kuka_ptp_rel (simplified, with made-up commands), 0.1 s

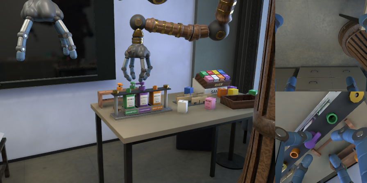R joints 71 31 -97 106 31 -99 70, 560 -240 199, 2 0 -100, 79 -61 2, 64, tips 0 -42 179, 42 0 179, 1 42 179, -42 0 179. L joints -50 57 86 104 -58 -101 48, 651 265 360, 0 0 -100, 13 -99 0, 195, tips 0 110 179, 110 0 179, 0 -110 179, -110 0 179. Torso joints 652. Base. Camera -4 834 418, 45 -86 -24, -89 -46 0

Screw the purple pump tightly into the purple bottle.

R: PTP_REL {A1 -0.83, A2 0.25, A3 1.00, A4 -0.74, A5 0.30, A6 0.19, A7 -0.35}
R: GRIP(64.1)
